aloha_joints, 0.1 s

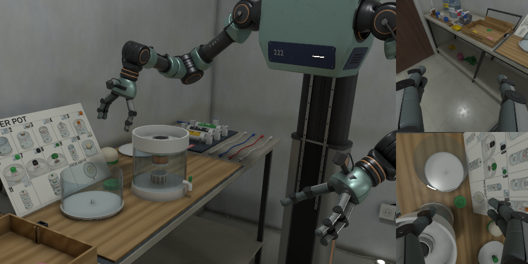R joints 5 48 108 39 -93 91, 484 -456 263, 26 -14 -95, 16 -97 19, 96, tips 0 -57 146, 12 57 147, -12 56 146. L joints -4 34 101 64 -45 51, 565 295 232, 71 -44 -55, -54 -84 -2, 126, tips 0 75 145, 12 -74 147, -12 -74 147. Torso joints 839. Base. Camera 1259 621 597, -72 -65 -27, -68 73 5
[-0.074, 0.586, 1.766, 1.121, -0.788, 0.894, 1.00, 0.000, 0.075, 0.145, 0.012, -0.074, 0.147, -0.012, -0.074, 0.147, 0.081, 0.841, 1.891, 0.686, -1.630, 1.595, 0.77, 0.000, -0.057, 0.146, 0.012, 0.057, 0.147, -0.012, 0.056, 0.146, 0.839, 0.000, 0.000, 0.000]

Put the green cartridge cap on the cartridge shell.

[-0.074, 0.586, 1.765, 1.122, -0.788, 0.893, 1.00, 0.000, 0.075, 0.145, 0.012, -0.074, 0.147, -0.012, -0.074, 0.147, 0.126, 0.810, 1.672, 0.721, -1.558, 1.135, 0.77, 0.000, -0.057, 0.146, 0.012, 0.057, 0.147, -0.012, 0.057, 0.146, 0.839, 0.000, 0.000, 0.000]
